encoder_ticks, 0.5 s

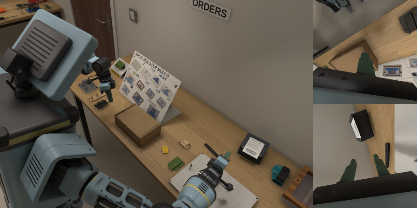R joints 64 66 -74 77 -89 -3 85, 631 -484 966, 93 17 -32, -33 7 -94, 46. L joints 89 43 -78 112 87 -85 24, 421 145 1021, 0 -21 -98, 70 70 -14, 0. Torso joints 501. Base. Camera -49 -716 1881, 51 53 -68, 74 -67 3
2775,2795,1207,2920,1038,2015,3019,46,3063,2541,1161,3327,3040,1076,2317,0,501,0,0,2048

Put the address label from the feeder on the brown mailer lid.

2999,2762,879,2799,645,1908,3457,46,3063,2541,1161,3328,3040,1076,2317,0,501,0,0,2048
